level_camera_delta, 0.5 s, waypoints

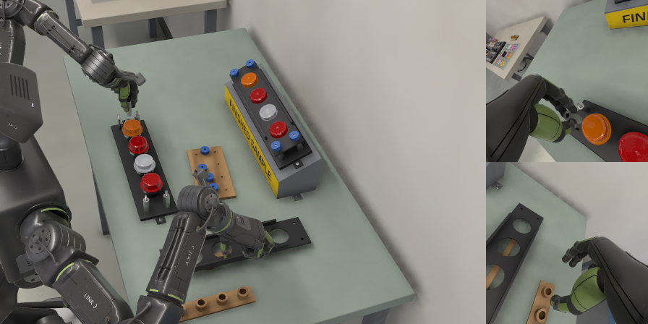R 55 1125 872, -1 100 -1, 98 1 19, 57, tips 15 10 124, 24 83 125, 6 83 125, -10 40 66, -21 39 60. L -266 1141 1388, 1 100 0, -29 0 -96, 6, tips 14 -35 124, 24 -55 126, 6 -57 125, -10 -43 56, -22 -42 51. Base. Camera 1261, 3 70 72, 100 -5 0

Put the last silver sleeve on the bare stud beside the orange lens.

R500500500500500500501t500500500m500500500r500500500l501500500 L464499517500483501494t503491498i498506498m500504498r500500500l500500500 B500500500
